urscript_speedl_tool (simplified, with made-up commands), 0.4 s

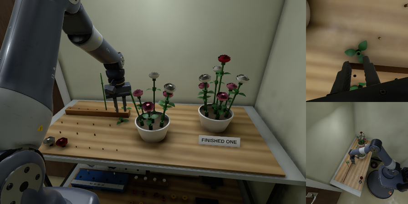R -164 395 668, 0 100 0, -97 0 -24, 25. Base. Camera 477, -2 48 88, 100 4 0

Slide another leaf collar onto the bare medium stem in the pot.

speedl(in_tool([-0.002, 0.000, 0.043, -0.01, 0.00, -0.05]), a=5)
rq_move(198)
set_base([0.000, 0.000, 0.000])
